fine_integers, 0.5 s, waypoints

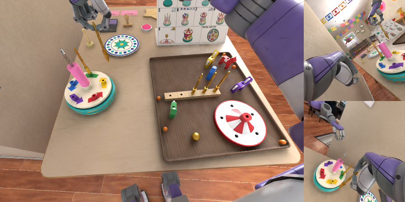R 579 23 994, 3 7 -100, 40 91 8, 0, tips 17 35 106, 19 54 108, 6 45 64, -10 42 57. L 519 362 909, 43 -24 -87, -76 42 -50, 10, tips 15 -34 125, 21 -60 126, 4 -59 125, -12 -60 122. Base. Head -18 59. Camera 175 -21 1204, 48 -16 -86, -31 -95 0
57856,2276,99423,6409,30552,1227,0,1734,3518,10602,1947,5361,10766,646,4480,6371,-982,4201,5663,51862,36215,90896,-14186,24225,-6445,1019,1468,-3420,12454,2098,-5951,12571,406,-5928,12499,-1244,-6028,12174,0,0,0,-3179,10358

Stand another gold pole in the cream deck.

59728,14434,101666,5290,30737,1245,0,1933,3918,10403,1947,4960,10665,648,4488,6373,-982,4301,5663,51853,36208,90907,-14181,24225,-6462,1046,1462,-3388,12432,2097,-5974,12568,408,-5957,12503,-1247,-6069,12177,-13,-6,-1,-3176,10357
